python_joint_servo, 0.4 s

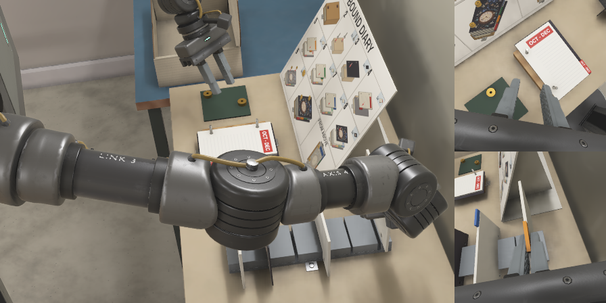R joints 78 28 -98 41 -48 45 -145, 691 -237 143, 12 72 -68, 99 -17 0, 5. L joints 92 42 -121 111 -33 -11 -88, 518 193 127, 24 -40 -88, -86 -51 0, 32. Torso joints 834. Base. Camera 279 -1019 1100, 14 71 -69, 96 -27 -9
right.servo_j([1.358, 0.491, -1.708, 0.714, -0.844, 0.785, -2.536])
right.gripper.move(0.005)
left.servo_j([1.603, 0.740, -2.114, 1.942, -0.578, -0.199, -1.542])
left.gripper.move(0.032)
torso.move(0.834)
base.move(0.000, 0.000, 0.000)

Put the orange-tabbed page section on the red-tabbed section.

right.servo_j([1.260, 0.765, -1.354, 1.208, -0.892, 0.559, -2.223])
right.gripper.move(0.000)
left.servo_j([1.603, 0.741, -2.115, 1.942, -0.578, -0.199, -1.542])
